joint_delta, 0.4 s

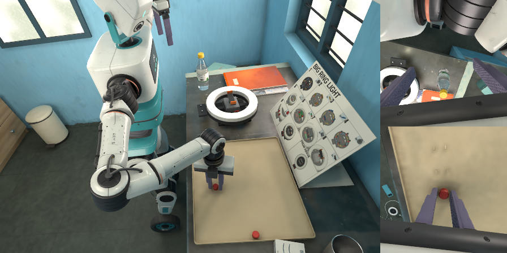R joints 97 89 -111 124 -98 79 -38, 326 -394 25, 0 0 -100, 96 -27 0, 28. L joints 133 59 -69 132 -31 111 -69, 184 223 342, 0 0 -100, -35 94 0, 128. Torso joints 405. Base. Camera 294 -822 789, -4 70 -71, 99 -6 -11

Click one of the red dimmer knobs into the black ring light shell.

R500500500500500500500472 B500500500
